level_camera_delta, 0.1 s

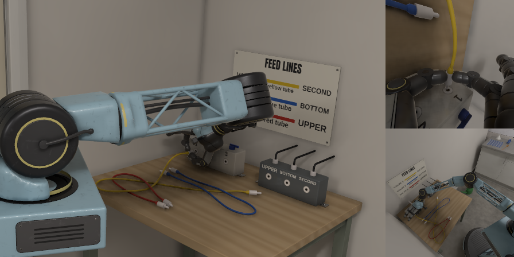R 22 584 1746, -53 69 49, -53 -72 44, 6, tips 0 -16 157, 30 95 176, 0 13 159, -30 95 176. Base. Camera 629, 2 27 96, 100 -6 0

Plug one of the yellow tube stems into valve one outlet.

R494500493500500500494t500515491i500500500m500474483r500500500 B500500500
